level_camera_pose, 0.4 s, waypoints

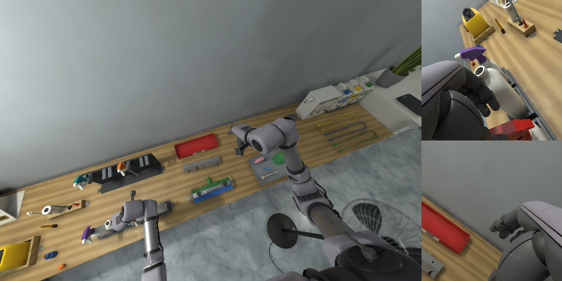R 114 565 299, 0 100 0, -35 0 94, 96, tips 15 -12 123, 26 105 124, 5 106 125, -16 106 122, -40 102 103. L -428 838 6, 0 100 0, 94 0 34, 31, tips 15 -24 124, 22 -70 125, 5 -70 126, -11 -40 66, -27 -37 60. Base. Camera 1040, 0 88 48, 100 0 0
R529641325500600500465500594096t500500500i500500500m500500500r500500500l500500500 L393709251500600500594500534031t500500500i500500500m500500500r500500500l500500500 B500500500

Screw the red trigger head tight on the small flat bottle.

L393718252501600500593499537022t500495500i500504500m500506500l500499500
